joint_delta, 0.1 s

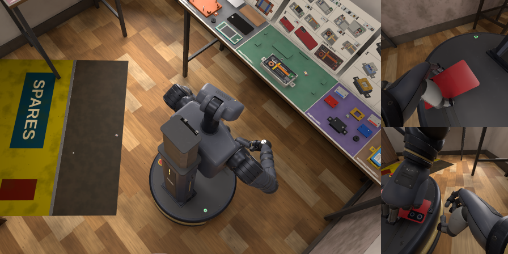R joints 22 22 -60 67 94 -67 -55, 289 -36 279, -63 13 -77, 16 99 4, 13, tips 17 27 106, 18 66 108, 6 43 74, -10 40 65, -21 39 59. L joints 27 22 -90 93 64 -53 -19, 160 -24 290, -45 17 -88, 7 99 15, 65, tips 15 -5 124, 23 -88 125, 6 -82 125, -10 -43 56, -22 -41 51. Torso joints 355. Base. Camera -400 -314 2164, 29 27 -92, 74 -67 4

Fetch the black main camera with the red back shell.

R500500500500500500500501t500500500i499500500m500500499r500500500l501500499 L515493498487527483463485t501490500i500506500m500500500r500500500l500500500 B500500500
